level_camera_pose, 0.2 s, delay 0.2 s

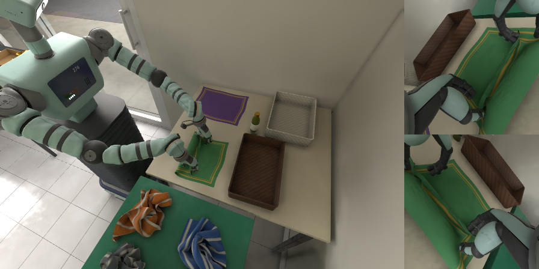R -119 806 427, -30 95 8, 92 31 -23, 30, tips 13 18 104, 17 61 106, 3 60 105. L -52 804 583, -27 95 15, -82 -31 48, 32, tips 13 -17 104, 18 -62 105, 3 -61 105. Base. Camera 838, -5 79 61, 100 7 0
R470701357470595508592531477030t500500500i500500500m500500500 L487701396473595515418469548032t500500500i500500500m500500500 B500500500

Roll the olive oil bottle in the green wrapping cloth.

R471700356471595507593530477031t500499500 L488700395474595514418470548031
